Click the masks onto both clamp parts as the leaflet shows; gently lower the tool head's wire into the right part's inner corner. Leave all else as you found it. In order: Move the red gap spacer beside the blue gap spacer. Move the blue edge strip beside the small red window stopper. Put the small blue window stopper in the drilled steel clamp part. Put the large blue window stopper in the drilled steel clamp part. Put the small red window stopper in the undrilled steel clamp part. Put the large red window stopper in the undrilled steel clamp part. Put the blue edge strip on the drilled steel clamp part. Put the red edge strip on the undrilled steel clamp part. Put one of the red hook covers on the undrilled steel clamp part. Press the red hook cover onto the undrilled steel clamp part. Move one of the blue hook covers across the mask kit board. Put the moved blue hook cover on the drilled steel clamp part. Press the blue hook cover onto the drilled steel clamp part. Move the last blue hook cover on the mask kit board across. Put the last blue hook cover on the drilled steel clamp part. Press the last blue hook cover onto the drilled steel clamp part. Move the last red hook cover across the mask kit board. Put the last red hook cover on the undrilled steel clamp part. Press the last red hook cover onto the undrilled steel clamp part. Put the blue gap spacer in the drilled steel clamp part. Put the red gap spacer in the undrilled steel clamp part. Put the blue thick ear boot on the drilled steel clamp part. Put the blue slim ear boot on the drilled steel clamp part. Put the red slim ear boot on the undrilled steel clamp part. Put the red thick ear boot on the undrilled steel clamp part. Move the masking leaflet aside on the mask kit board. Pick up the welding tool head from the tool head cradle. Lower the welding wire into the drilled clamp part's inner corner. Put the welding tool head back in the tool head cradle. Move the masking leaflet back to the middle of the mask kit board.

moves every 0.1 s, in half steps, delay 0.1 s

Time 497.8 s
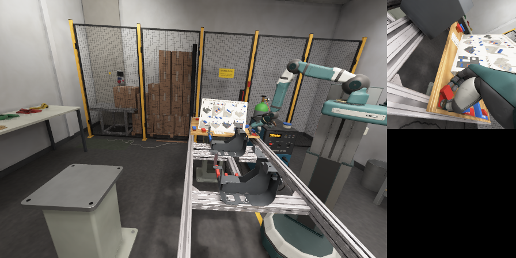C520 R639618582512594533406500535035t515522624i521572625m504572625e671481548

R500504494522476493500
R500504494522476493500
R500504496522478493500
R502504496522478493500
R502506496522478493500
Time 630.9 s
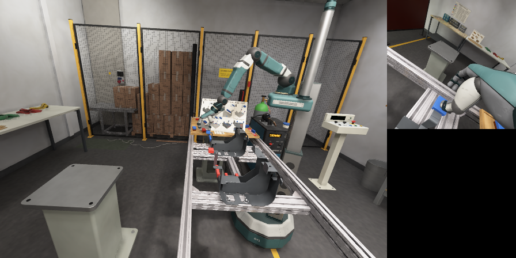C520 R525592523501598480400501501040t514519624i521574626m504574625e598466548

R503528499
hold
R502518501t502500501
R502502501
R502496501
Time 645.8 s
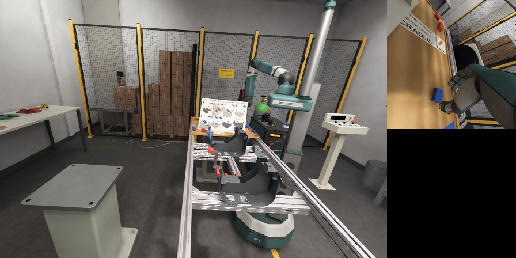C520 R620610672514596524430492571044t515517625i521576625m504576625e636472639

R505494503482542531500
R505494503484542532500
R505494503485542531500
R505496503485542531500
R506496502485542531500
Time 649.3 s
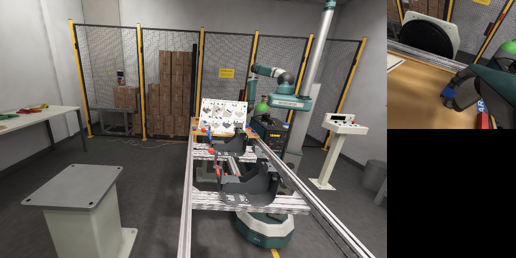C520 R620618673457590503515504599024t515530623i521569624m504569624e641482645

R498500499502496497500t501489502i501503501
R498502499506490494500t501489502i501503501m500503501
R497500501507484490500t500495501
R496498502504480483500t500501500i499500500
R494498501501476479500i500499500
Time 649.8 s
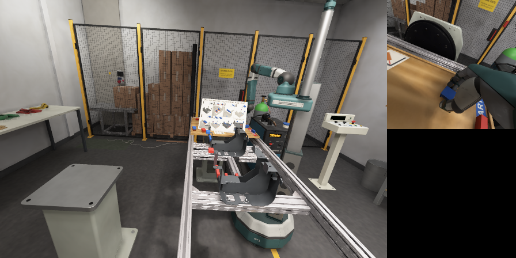C520 R620618673463593503506500600037t515519625i522572625m504571625e641483644

R496498499500476478500i500499500
R496498499500476478500
R496500499501476479500
R496500499503474481500
R496500499503474481500
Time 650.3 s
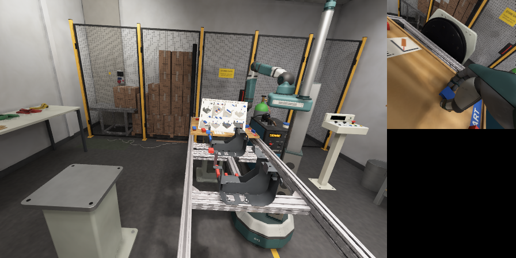C520 R620618673481598497483500599035t515522625i521571625m504572625e640479643

R496500499505474482500
R496500499505474482500
R496500499505474484500
R498500499505474484500
R498500499506474483500
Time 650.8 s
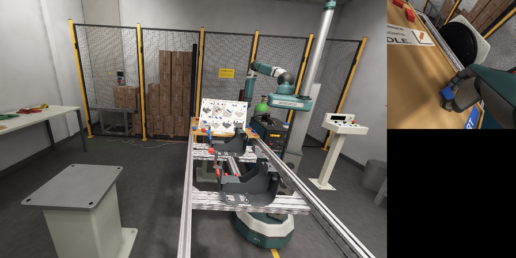C520 R620618673499600499460500592035t515522625i521571625m504572625e638478642

R497500498506474483500
R497500498507474485500
R497500498508474484500
R497502498505476484500
R498502499504480486500
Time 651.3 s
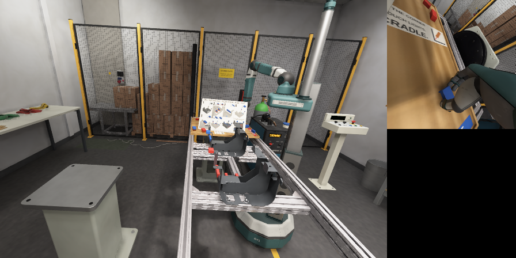C520 R620618673515599508437503578035t515522625i521571625m504572625e637477641

R500500500502494497500
R500498500496514509500
R502498501492526516500
R503498502492530519500
R503498502492530519500
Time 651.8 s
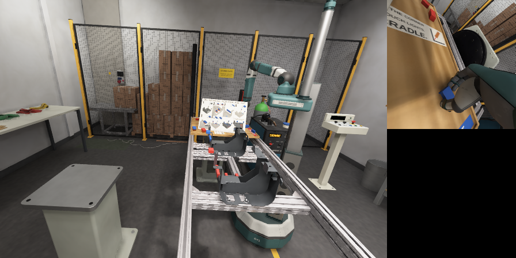C520 R619618673510599504444502583035t515522625i521571625m504572625e637477641

R503500502492528519500
R502500501494520513500
R501500498498510506500
hold
R500500500500500500500
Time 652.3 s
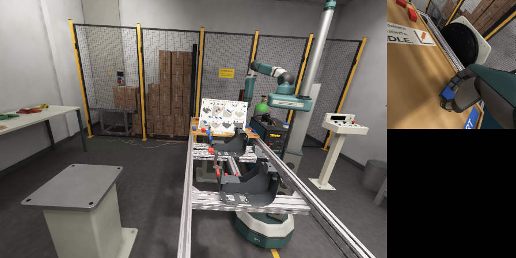C520 R620618673499600499460500592035t515522625i521571625m504572625e638477642

hold
hold
R502500501499502502500
R502498501498508503500
R503498499497512508500
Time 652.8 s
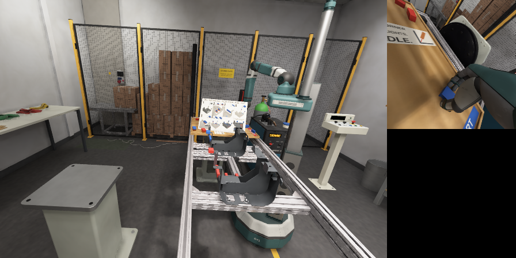C520 R620618673497600498462501593035t515522625i521571625m504572625e638477642

R503500499497512508500
R504500501498510506500
R502500501498508506500
hold
R500500500499502502500
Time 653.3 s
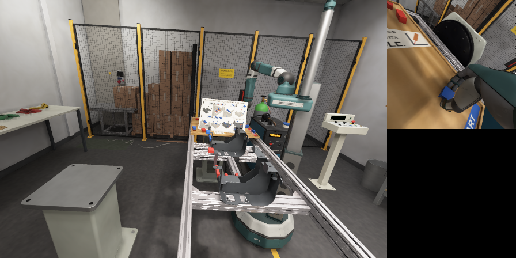C520 R620618673492600497470500595035t515522625i521571625m504572625e639478642

hold
hold
Rt500505500i500495500m500495500
hold
Rt500505500i500495500
Rt500505500i500494500m500495500
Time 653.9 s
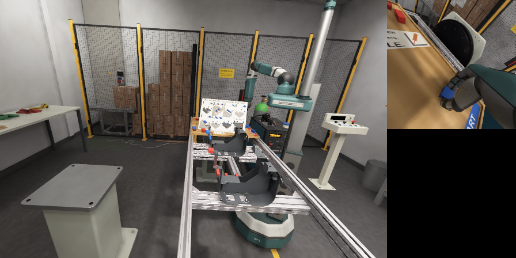C520 R620618673491600497471500596027t516526625i521567626m504568625e639478642

Rt499500500i500499500m500495500
Rt500502499i500498499m500500499
Rt500511497i499494498m500499499
Rt501519495i499490497m500497498
R500494500t502521493i499487496m500494498
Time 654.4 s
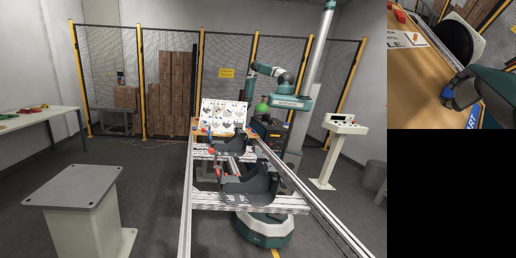C520 R620618673491600497471500596024t515527624i521566625m504567625e639478642

R500472500t502520494
R500444500
R501418498m501493498
R501398498500500500500
R500390500
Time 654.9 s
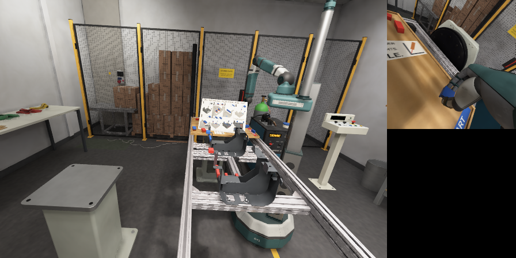C520 R620601673491600497471500596023t515528624i521566625m504566625e642462636

R500390500
R500390500
R500390500
R500390500
R497392501
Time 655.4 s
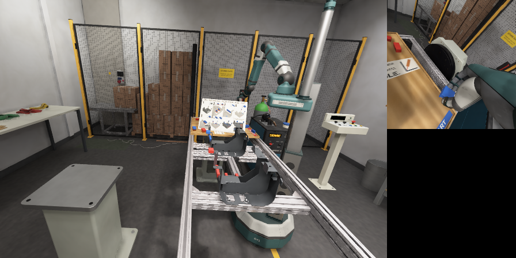C520 R620571673491600498471500596023t515528624i521566625m505566625e650437618

R489394495500496500500
R475400486500492500500
R451424468498486499500
R427450455498480499500
R411476447500476500500
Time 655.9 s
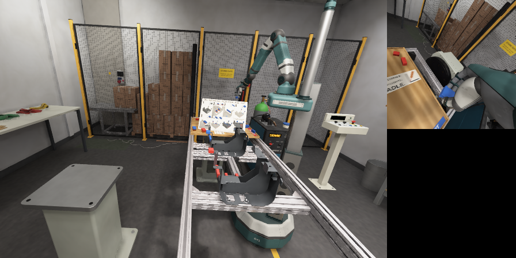C520 R613550668492600497463500593023t515528624i521566625m505566625e655426602

R405492441500474500500
R408500433500472500500
R408502426500472500500
R411502421499474502500
R415500418499474502500
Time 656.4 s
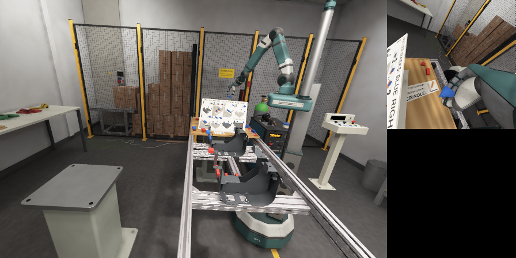C520 R588548650493600495440500580023t515528624i521566625m505566625e648425594

R420500414500472500500
R422502411500472500500
R427502407499474502500
R433502401499474502500t503518494m500493497
R438502398499472502500
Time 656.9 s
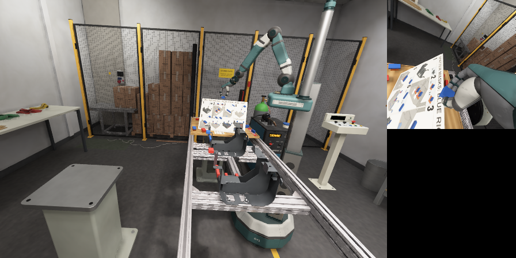C520 R569548627495600493422500562023t515528624i521566625m504566625e642425587

R443502396500472500500
R447502394500474500500
R452502390499474502500
R459502387499474502500
R464500386500474500500
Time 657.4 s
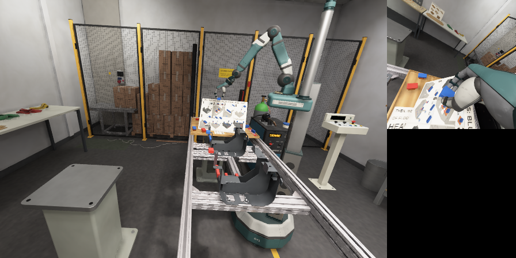C520 R556548600497600492409500541023t516528624i521566625m504566625e637425579

R469500387500474500500
R474502385500474500500
R481502383499474502500
R486502381499474502500
R494502381498474499500
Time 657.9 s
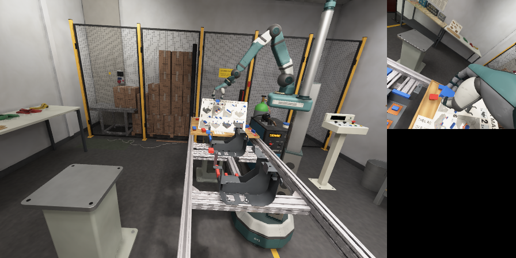C520 R551548575498600492402500520023t516528624i521566625m504566625e635426572

R498502382498474499500
R503504382500474500500
R508514386499474502500t501518495m500494498
R507540397499478502500
R506568418498482499500
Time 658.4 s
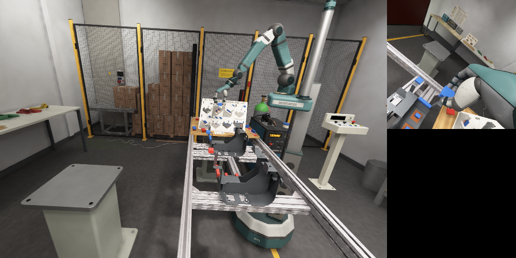C520 R551550546500600492400500497023t516528624i521566625m504566625e633427563

R502592449498490499500
R502602475
R501592491499498502500
R502570497
R503540499
